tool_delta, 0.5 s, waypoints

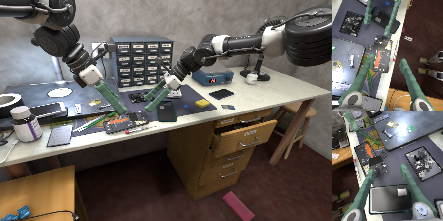R -49 365 641, -65 76 -9, -13 0 99, 80. L -149 303 514, 44 87 24, 49 0 -87, 80. Camera 413, 4 53 85, 100 -7 0

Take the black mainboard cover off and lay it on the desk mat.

R505468507517512482500 L500500500
